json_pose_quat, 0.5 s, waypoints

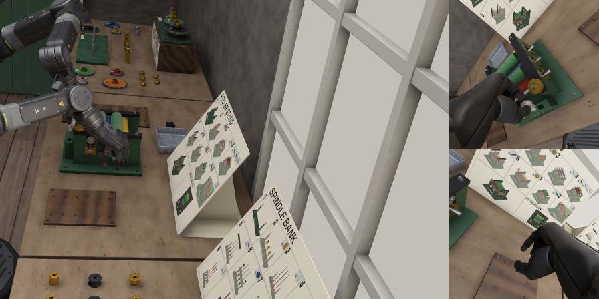R 619 -207 111, 0 1 -100, 98 17 0, 11, tips 15 28 124, 15 65 126, 6 43 74, -10 41 66, -21 39 59. L 449 -21 130, -28 14 -95, -92 -34 22, 0, tips 15 -40 124, 17 -53 125, 6 -45 63, -10 -42 56, -22 -42 51. Base. Camera 930 -1608 918, -1 90 -45, 98 9 15
{"right": {"position": [0.619, -0.207, 0.111], "rotation": [0.003, -0.643, -0.766, -0.001], "gripper": 0.011, "thumb": [0.015, 0.028, 0.124], "index": [0.015, 0.065, 0.126], "middle": [0.006, 0.043, 0.074], "ring": [-0.010, 0.041, 0.066], "little": [-0.021, 0.039, 0.059]}, "left": {"position": [0.449, -0.021, 0.130], "rotation": [0.026, 0.802, -0.575, -0.157], "gripper": 0.000, "thumb": [0.015, -0.040, 0.124], "index": [0.017, -0.053, 0.125], "middle": [0.006, -0.045, 0.063], "ring": [-0.010, -0.042, 0.056], "little": [-0.022, -0.042, 0.051]}, "base": [0.000, 0.000, 0.000]}

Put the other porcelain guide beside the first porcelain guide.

{"right": {"ring": [-0.010, 0.041, 0.065]}, "left": {"position": [0.447, -0.023, 0.107], "rotation": [0.029, 0.804, -0.572, -0.162], "thumb": [0.017, -0.051, 0.120], "index": [0.018, -0.043, 0.121], "ring": [-0.010, -0.041, 0.056]}}
